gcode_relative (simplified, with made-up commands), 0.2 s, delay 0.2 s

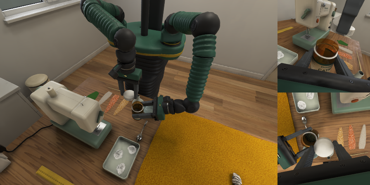R 511 135 211, 0 0 -100, 11 -99 0, 57. L 528 178 124, 28 -90 -34, -95 -30 0, 59. Base. Camera 868 354 655, -63 -30 -72, -43 90 0

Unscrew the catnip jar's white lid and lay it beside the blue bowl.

T1 G91 G1 X-0.6 Y-4.8 Z-40.7 A0.0 B0.0 C0.0 S47.5
T2 G91 G1 X11.7 Y43.6 Z-1.3 A0.3 B-0.2 C7.5 S49.0
